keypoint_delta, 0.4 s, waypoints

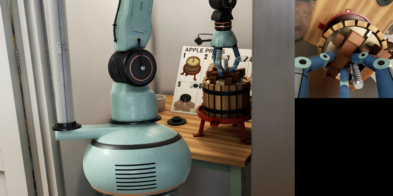R 252 446 1722, 1 100 1, 49 -1 87, 33, tips 0 -28 147, 19 12 145, -18 12 146. Base. Camera 1423, -2 30 95, 100 6 0

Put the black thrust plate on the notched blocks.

R500500500496500492504500507t500500500i505501501m494503501 B500500500
